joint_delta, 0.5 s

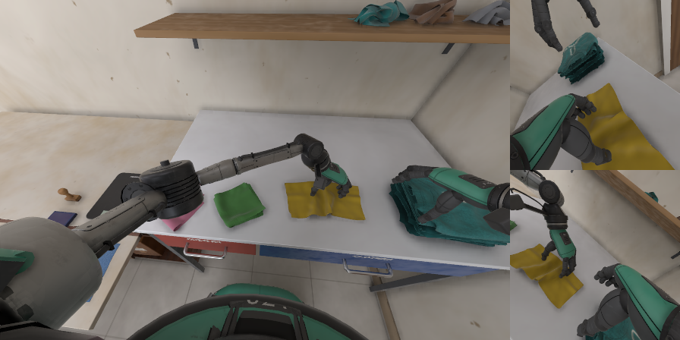R joints 90 116 -101 136 76 -31 9, 366 -351 984, 17 9 -98, 95 25 19, 88, tips 15 -5 125, 21 99 125, 4 98 125, -13 99 122, -28 99 105. L joints 62 -1 -75 66 74 -56 -30, 443 -200 861, -1 -1 -100, -5 100 -1, 77, tips 15 -1 125, 21 -92 125, 4 -94 125, -13 -93 122, -28 -95 107. Torso joints 300. Base. Head 6 46. Camera 110 8 1352, 64 7 -76, 10 -99 -1

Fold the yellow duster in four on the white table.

R500500500500500500500499t500500500i500500500m500500500r500500500l500500500 L500497501496503498493487t500495500i500508500m500510500r500508500l500508502 B500500500
